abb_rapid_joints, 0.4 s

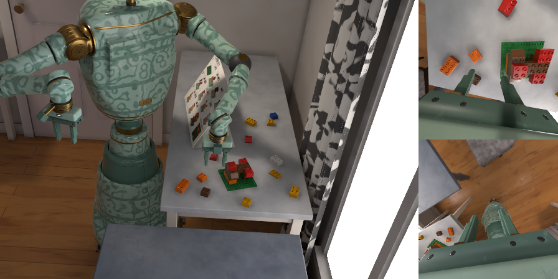R joints -9 77 22 133 133 -131 -41, 303 -400 310, 0 0 -100, -81 -59 0, 45. L joints 75 21 -96 78 100 -88 51, 492 106 107, -1 1 -100, 58 82 0, 57. Torso joints 376. Base. Camera 1537 -829 1265, -61 52 -60, 61 79 7
T_ROB_R: MoveAbsJ [-9.3,76.9,22.3,132.6,133.1,-131.0,-40.7], vmax, fine, tool0;
T_ROB_R: g_MoveTo 45.5;
T_ROB_L: MoveAbsJ [74.7,21.3,-96.2,77.9,99.7,-87.8,50.5], vmax, fine, tool0;
T_ROB_L: g_MoveTo 57.5;
Set_torso [376.3];
Set_base [0.0,0.0,0.0];

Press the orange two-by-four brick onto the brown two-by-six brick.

T_ROB_R: MoveAbsJ [-9.3,76.8,22.1,132.6,132.9,-130.9,-40.8], vmax, fine, tool0;
T_ROB_L: MoveAbsJ [71.0,9.0,-97.6,72.7,95.2,-87.0,42.6], vmax, fine, tool0;
Set_torso [377.2];
